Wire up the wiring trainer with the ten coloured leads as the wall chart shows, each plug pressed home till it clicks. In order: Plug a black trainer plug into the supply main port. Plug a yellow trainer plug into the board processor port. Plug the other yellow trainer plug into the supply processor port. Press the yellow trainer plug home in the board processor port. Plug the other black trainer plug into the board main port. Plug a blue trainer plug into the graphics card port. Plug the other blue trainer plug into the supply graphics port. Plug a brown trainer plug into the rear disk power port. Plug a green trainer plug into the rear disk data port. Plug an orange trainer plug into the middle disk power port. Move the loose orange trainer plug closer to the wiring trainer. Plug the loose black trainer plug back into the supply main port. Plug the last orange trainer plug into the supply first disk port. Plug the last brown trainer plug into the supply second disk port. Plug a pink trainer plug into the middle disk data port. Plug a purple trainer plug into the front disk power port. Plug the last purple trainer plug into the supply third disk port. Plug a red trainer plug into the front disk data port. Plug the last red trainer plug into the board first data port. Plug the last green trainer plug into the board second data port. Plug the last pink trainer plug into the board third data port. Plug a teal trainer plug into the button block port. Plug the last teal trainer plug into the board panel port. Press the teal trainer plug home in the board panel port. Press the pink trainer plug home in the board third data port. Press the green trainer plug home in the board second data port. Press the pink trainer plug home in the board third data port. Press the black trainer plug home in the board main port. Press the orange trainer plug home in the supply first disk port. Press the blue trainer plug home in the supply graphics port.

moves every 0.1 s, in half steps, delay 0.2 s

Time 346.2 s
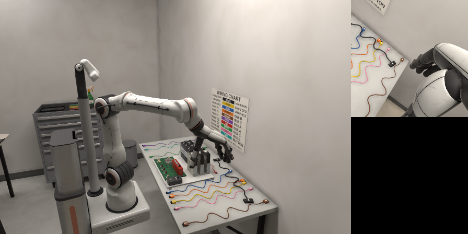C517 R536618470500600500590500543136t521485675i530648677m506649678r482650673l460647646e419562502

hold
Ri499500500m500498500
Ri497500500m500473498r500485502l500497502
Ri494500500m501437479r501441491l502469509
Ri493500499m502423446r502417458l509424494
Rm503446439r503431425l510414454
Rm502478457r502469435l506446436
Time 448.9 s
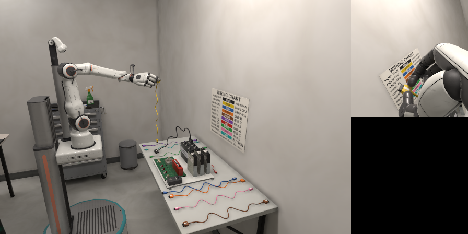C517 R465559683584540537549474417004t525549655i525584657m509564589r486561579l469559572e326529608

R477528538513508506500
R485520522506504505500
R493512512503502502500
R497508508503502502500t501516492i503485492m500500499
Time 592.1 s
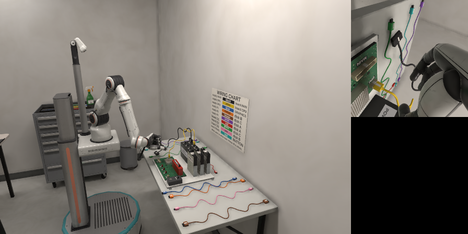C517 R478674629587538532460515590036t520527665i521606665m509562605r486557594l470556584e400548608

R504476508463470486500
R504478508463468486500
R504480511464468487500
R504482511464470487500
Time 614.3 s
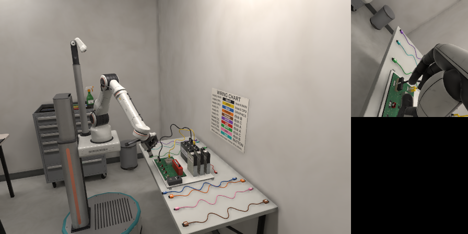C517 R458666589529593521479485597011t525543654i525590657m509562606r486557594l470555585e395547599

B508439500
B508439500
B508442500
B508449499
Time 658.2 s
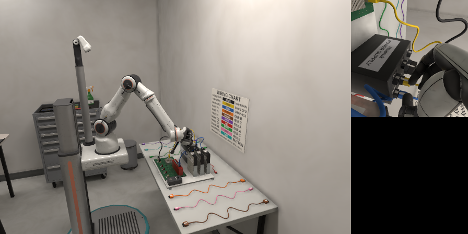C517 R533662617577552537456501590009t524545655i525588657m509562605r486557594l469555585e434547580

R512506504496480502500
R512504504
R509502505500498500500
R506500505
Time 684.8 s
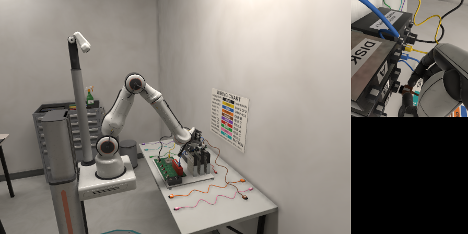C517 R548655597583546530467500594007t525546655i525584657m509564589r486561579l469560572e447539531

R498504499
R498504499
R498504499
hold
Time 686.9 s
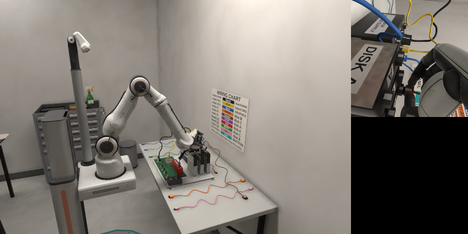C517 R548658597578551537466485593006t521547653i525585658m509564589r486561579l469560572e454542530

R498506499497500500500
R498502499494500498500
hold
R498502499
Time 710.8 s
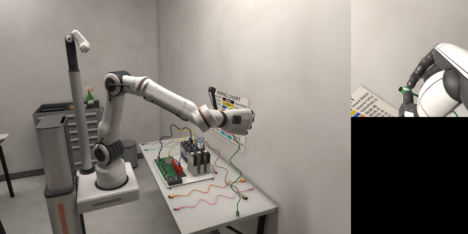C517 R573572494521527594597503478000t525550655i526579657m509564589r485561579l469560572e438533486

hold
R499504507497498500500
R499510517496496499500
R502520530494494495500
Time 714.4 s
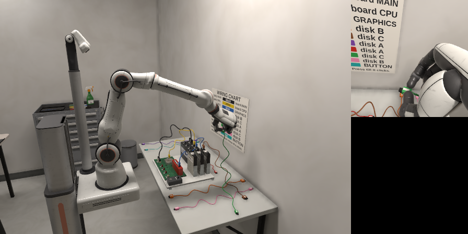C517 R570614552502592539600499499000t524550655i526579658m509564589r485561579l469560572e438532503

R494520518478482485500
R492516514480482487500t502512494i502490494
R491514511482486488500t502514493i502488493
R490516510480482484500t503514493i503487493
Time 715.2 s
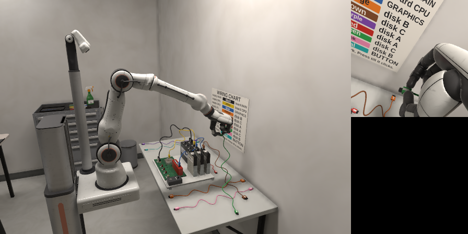C517 R569622556514598514595483524000t524550655i527579658m509564589r485561579l469560572e437532505

R483522515470470476500
R482522513472470478500
R482522513473468479500
R480522515476466479500
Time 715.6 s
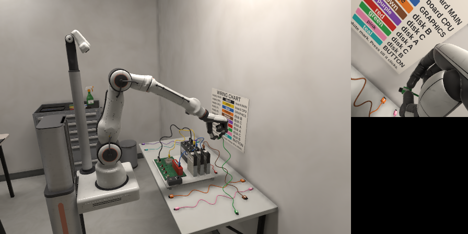C517 R566627559530595496583476550000t524550655i526579658m509564589r485561579l469560572e434531506

R481522518476466479500
R479522519476468479500
R479524519478466480500
R478524521478466480500
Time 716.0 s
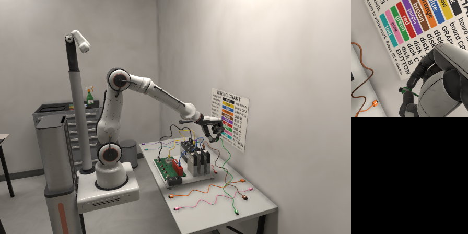C517 R564631561548587487563476573000t524550655i526579658m509564589r485561579l469560572e433531506

R477526523479464481500
R477526523479462481500
R478526521481462482500
R477528523482462481500
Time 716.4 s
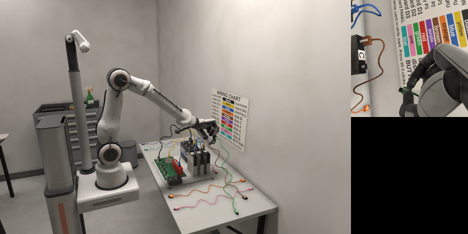C517 R561636566565575487538482591000t524550655i526579658m509564589r485561579l469560572e433531506

R479530524484460482500
R481530523485460483500
R481532523485458483500
R483532525487458484500
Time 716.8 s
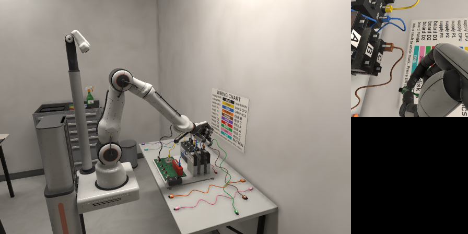C517 R557641572578563498509493599000t524550655i526579658m509564589r485561579l469560572e436532507

R486534524488460486500
R493532522492466488500
R498528516496474492500
R501520508498484496500
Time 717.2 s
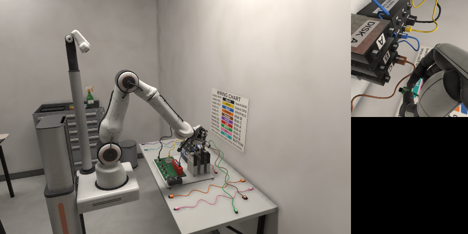C517 R553648579583553516478505597000t524550655i526579658m509564589r485561579l469560572e443534509

R503514502498490499500
R502508501
R500506500500498500500
R498500499500498500500
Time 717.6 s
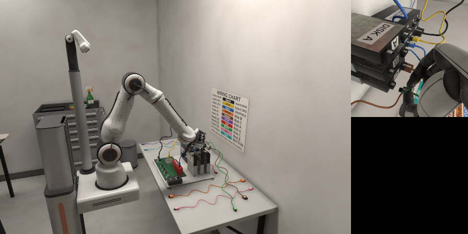C517 R553652582583550526465509593000t524550655i526579658m509564589r485561579l469560572e450537511

hold
hold
hold
R498500499503502500500
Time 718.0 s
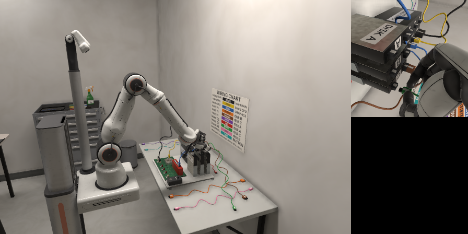C517 R553653582582550527464509593000t524550655i526579658m509564589r485561579l469560572e451537511

R498502499508502499500
R497504498513500500500
R498506496514500498500
R500504497510502497500
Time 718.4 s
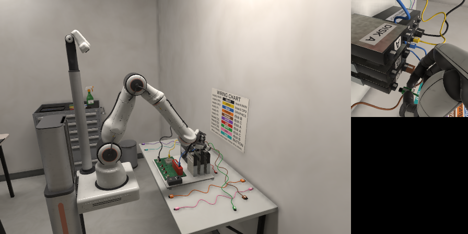C517 R553654582582550528464507593000t524550655i526579658m509564589r485561579l469560572e451537511

R500504497
R498502499500500500500
R498504499
R498504499
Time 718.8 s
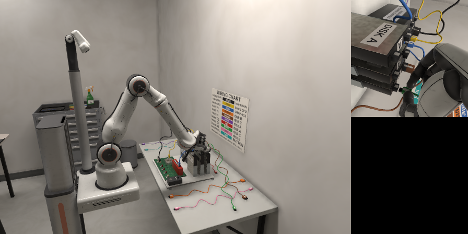C517 R553655582583547531465500594000t524550655i526579658m509564589r485561579l469560572e454539511

R497504498
hold
hold
hold
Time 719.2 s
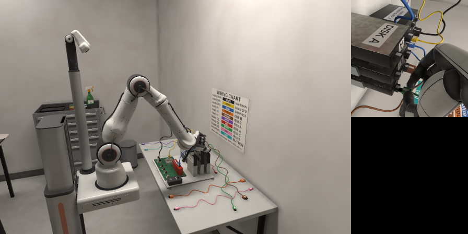C517 R553655582583547531465500594000t524550655i526579658m509564589r485561579l469560572e455539511

R498500499
R498496499
R498494499496498505500
R498492499494498508500
hold
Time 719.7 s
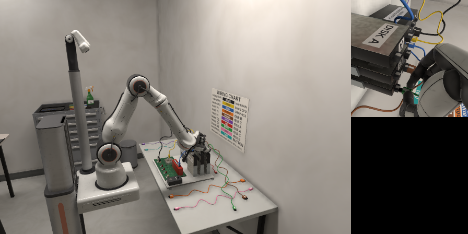C517 R553655582583547531465500594000t524550655i526579658m509564589r485561579l469560572e455539511

hold
R498498499
R498500499
R498502499
R500504497
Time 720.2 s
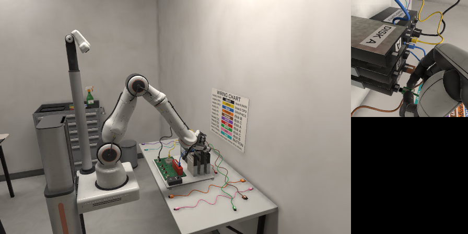C517 R553655582581551530464502593000t524550655i526579658m509564589r485561579l469560572e453538511

R500504497
R500504497t503517491i503485491
R498504499t503518490i503484490
hold
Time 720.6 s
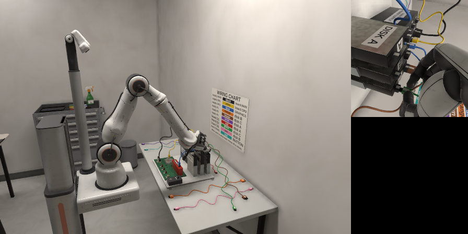C517 R553655582581551530464502593000t524550655i526579658m509564589r485561579l469560572e454538511

hold
R500504497502498501500
R501508498504498501500
R502512497506498502500
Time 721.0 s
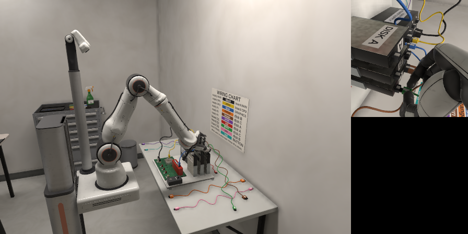C517 R553656582581551530464502593000t524550655i526579658m509564589r485561579l469560572e454539511

R501514496506500505500
R502516494506500505500
R499518494505500504500
R499520494502502504500
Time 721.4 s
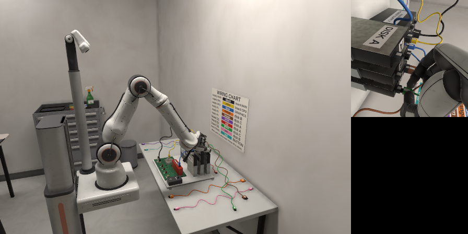C517 R553656582579551533463497593000t523551655i526580658m509564589r485561579l469560572e456540511

R499516494t507516493
hold
hold
R498510496497500498500
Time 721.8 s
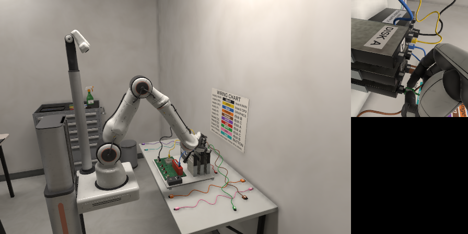C517 R554658582579551534463495593000t521552654i526581658m509564589r485561579l469560572e458541511

R495504496492500497500
hold
R497504498498500499500
hold
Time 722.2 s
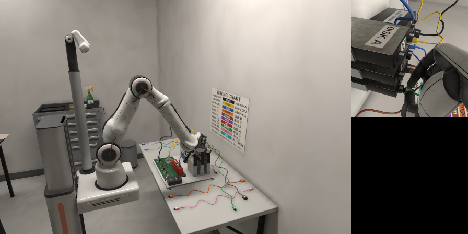C517 R554657582579551533463497593000t522551654i526580658m509564589r485561579l469560572e457540511

hold
R497506498504500495500t507519490i504480488
R495506496505502491500t507521489i504478486
R494506495506502489500i504478486
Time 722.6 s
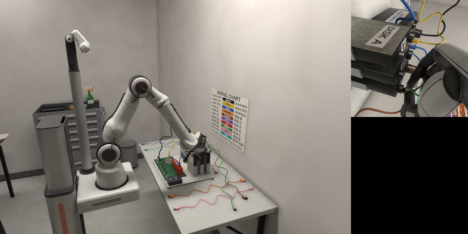C517 R553657582580551533463498593000t522551654i526580658m509564589r485561579l469560572e457540511

R495506493507500488500
R495506493507500488500
R497504495507502488500
R497504495505502491500
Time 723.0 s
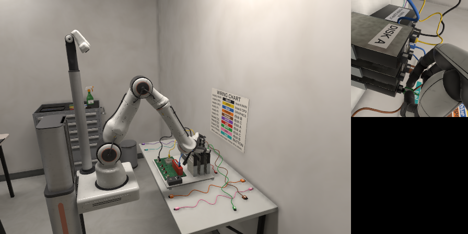C517 R553657582584542535463497593000t523552654i527580658m509564589r485561579l469560572e459541512

R497502495503500492500
R498502496
hold
hold
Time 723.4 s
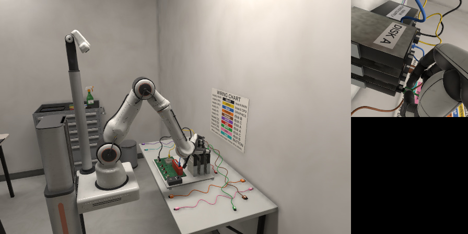C517 R553657582586536536463496593000t523551655i527580658m509564589r485561579l469560572e461543512

R498504496504500501500
R498508496508500503500
R498510496508500503500
R498514496506500502500
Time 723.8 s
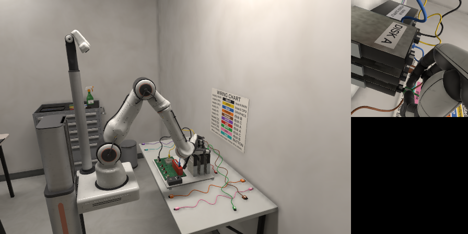C517 R553657582587534536463495593000t523551655i527580658m509564589r485561579l469560572e462543512

R499518494t508521489
R499518494503500502500
R501514496
R500512497
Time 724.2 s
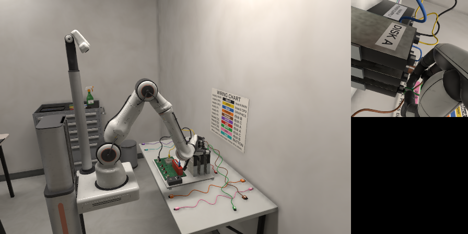C517 R553658581586533539463490592000t523552654i527580658m509564589r485561579l469560572e465545512

hold
hold
R500508497497502500500
R500504497494502501500
R500502497
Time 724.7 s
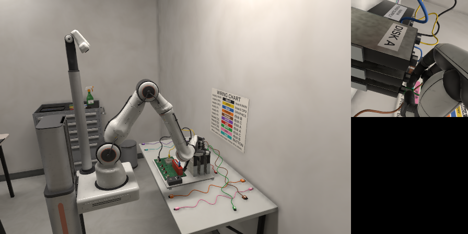C517 R553658581586533539462489592000t523552654i527580658m509564589r485561579l469560572e465545512

hold
R500504497500500500500
hold
Rt506516492i502483489
R500500497t502506498i501494497l500500501
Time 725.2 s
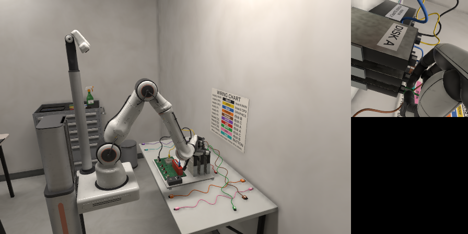C517 R553658581586534538463491592000t523551655i527580658m509564589r485561579l469560572e464544512

R501498498t501500500i501500500l500500501
Rt501499500i501501500l501500500
R501498498t500498500i500502500l501500500
R498494499498500506500t500497500i500503500
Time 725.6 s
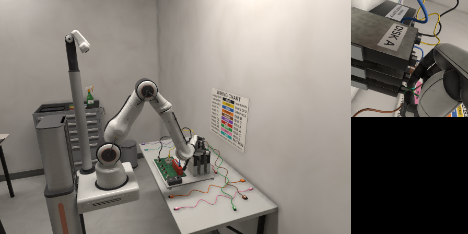C517 R553658581586534538463491592000t523551655i526580658m509564589r485561579l468560572e464544512

R492490497494500513500t500494500i500508500m500499502r500499502l500499502
R487482494494500518500t500496500i499506499m500499508l501497506
R479478491494500518500t501498500m500497511r501497508l501498505
R476476489494502518500i499500499m500498510r500498505l502498507
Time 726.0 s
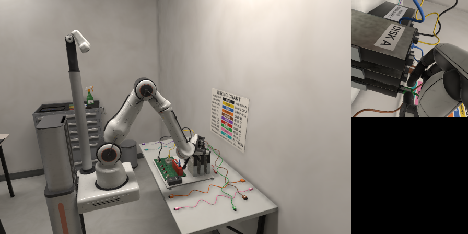C517 R552657581584539537463491593005t523548655i526585658m509564590r485561579l468560572e461543512

R475476490495502516500m499500508r500498509l501500504
R482484494497500510500r500499507l500500504
Ri500499500r500499506l500500502
Rm500500502l500500502
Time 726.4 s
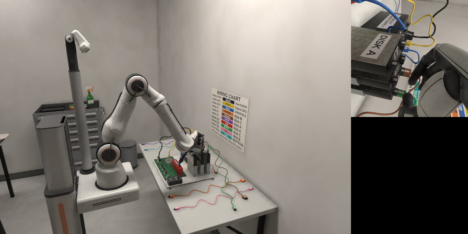C517 R548654579579551534465491593008t524546655i525588657m509561602r486558587l469557580e452537509

Rl501499502
Rr500500501
hold
Rl501499501 B496499500
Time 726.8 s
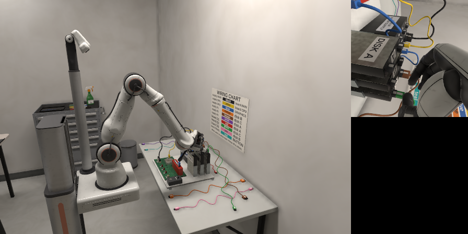C517 R547653579578552534465491593008t524546655i525588657m509561605r486557593l469556583e451537509

B484498499
R497496498 B470496498
B465495498
B471496498
